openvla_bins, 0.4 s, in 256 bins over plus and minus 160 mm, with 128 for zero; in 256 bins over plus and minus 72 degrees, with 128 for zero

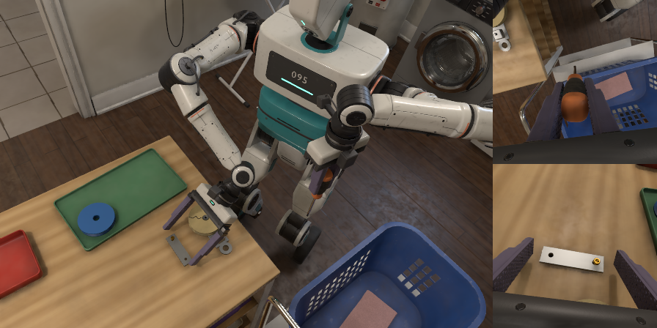R -178 216 1030, -66 73 17, -62 -66 42, 118. L 176 50 896, -9 61 79, 86 -35 37, 29. Base. Camera 999, 9 -60 -79

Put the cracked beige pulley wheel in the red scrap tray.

144 101 129 142 113 98 247 128 128 129 128 128 128 0 128 128 128
